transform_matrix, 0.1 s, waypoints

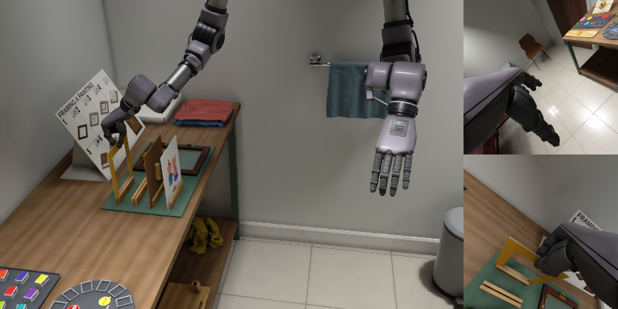R 422 -500 199, 0 0 -100, 22 -98 0, 0, tips 15 40 123, 21 51 125, 5 51 124, -11 41 63, -27 38 57. L 540 353 354, 0 0 -100, -100 0 0, 96, tips 15 12 123, 26 -105 124, 5 -106 125, -16 -106 122, -40 -102 103. Base. Camera 1557 470 996, -77 -38 -51, -42 91 -4
right matrix: 0.976 0.218 0.000 0.422 0.218 -0.976 0.002 -0.500 0.001 -0.002 -1.000 0.199; gripper: 0.000; thumb: 0.015 0.040 0.123; index: 0.021 0.051 0.125; middle: 0.005 0.051 0.124; ring: -0.011 0.041 0.063; little: -0.027 0.038 0.057
left matrix: 0.000 -1.000 0.000 0.540 -1.000 0.000 0.000 0.353 0.000 0.000 -1.000 0.354; gripper: 0.096; thumb: 0.015 0.012 0.123; index: 0.026 -0.105 0.124; middle: 0.005 -0.106 0.125; ring: -0.016 -0.106 0.122; little: -0.040 -0.102 0.103
base: 0.000 0.000 0.000

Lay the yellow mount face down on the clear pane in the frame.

right matrix: 0.976 0.218 0.000 0.420 0.218 -0.976 0.002 -0.500 0.001 -0.002 -1.000 0.223; thumb: 0.020 0.075 0.104; index: 0.019 0.029 0.114; middle: 0.005 0.036 0.115; ring: -0.011 0.041 0.058; little: -0.027 0.038 0.054
left matrix: 0.000 -1.000 0.000 0.540 -1.000 0.000 0.000 0.353 0.000 0.000 -1.000 0.353
